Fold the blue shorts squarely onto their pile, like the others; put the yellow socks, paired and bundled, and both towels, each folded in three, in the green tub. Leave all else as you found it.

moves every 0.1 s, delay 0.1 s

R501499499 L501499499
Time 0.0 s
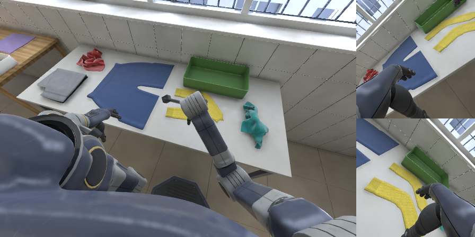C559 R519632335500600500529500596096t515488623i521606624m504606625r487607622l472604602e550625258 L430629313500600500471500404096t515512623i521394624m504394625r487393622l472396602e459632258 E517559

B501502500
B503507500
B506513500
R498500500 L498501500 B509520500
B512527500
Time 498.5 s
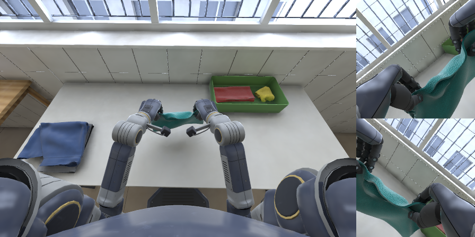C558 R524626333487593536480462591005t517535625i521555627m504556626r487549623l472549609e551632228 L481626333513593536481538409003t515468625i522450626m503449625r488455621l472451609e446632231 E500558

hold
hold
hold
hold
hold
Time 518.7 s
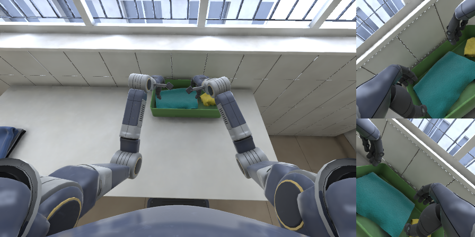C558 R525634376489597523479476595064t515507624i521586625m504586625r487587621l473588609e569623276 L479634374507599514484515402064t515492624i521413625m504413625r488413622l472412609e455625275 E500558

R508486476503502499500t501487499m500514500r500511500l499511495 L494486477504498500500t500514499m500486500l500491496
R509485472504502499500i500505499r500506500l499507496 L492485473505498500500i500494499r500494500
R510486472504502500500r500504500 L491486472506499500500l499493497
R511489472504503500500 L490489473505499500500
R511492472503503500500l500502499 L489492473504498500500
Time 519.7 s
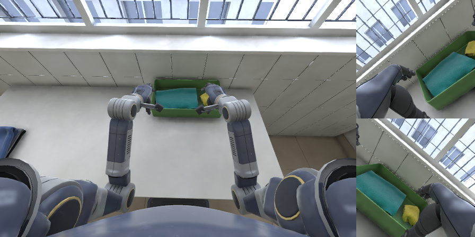C558 R537624349493594535487465593096t516488623i521605624m504607626r487607621l472604602e561632247 L469624348506595531490531406096t515512623i521395624m504394626r487393622l472398603e450633249 E500558

R514497472502502500500 L485497472504499500500
R514498471502502500500 L484497472504498500500
R515498471502503499500 L483498472503498501500
R516498471502503499500 L482499472503498501500
R517499471502503499500 L481499471504498500500
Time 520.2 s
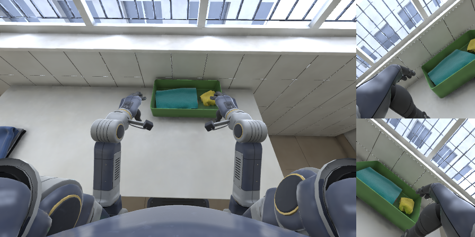C558 R545622334495592539491461591096t516488623i521605624m504607626r487607621l472604602e548631228 L460622334504593537493538408096t515512623i521395624m504394626r487393622l472397603e448632229 E500558

R515499475502502500500 L483499475503499500500
R511499481501501500500 L487499481502499500500
R507500489 L493500489
R503500496500501500500
hold
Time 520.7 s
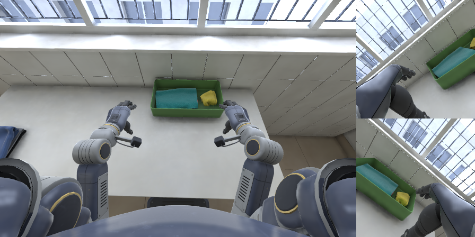C558 R552622323497591542494458591096t516488623i521605624m504607626r487607621l472604602e537626215 L452622323503591542495542410096t515512623i521395624m504394626r487393622l472397603e449626211 E500558

hold
R500500499 L500500499
hold
hold
hold
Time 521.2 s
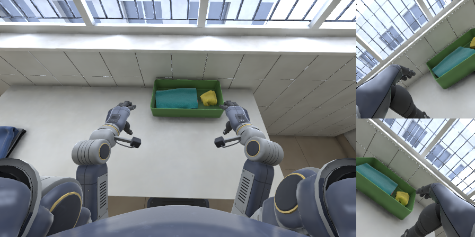C558 R552622322498591542495458591096t516488623i521605624m504607626r487607621l472604602e537625214 L452622322503591542495542409096t515512623i521395624m504394626r487393622l472397603e449626211 E500558

hold
hold
hold
hold
hold
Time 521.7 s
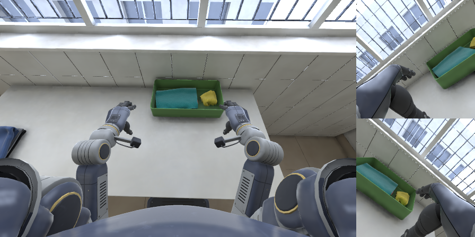C558 R552622322498591542495458591096t516488623i521605624m504607626r487607621l472604602e537625214 L452622322503591542495542409096t515512623i521395624m504394626r487393622l472397603e449626211 E500558

hold
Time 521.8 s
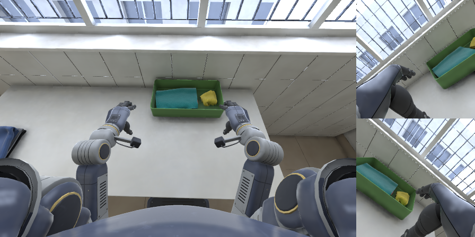C558 R552622322498591542495458591096t516488623i521605624m504607626r487607621l472604602e537625214 L452622322503591542495542409096t515512623i521395624m504394626r487393622l472397603e449626211 E500558

hold
hold
hold
hold
hold
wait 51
done
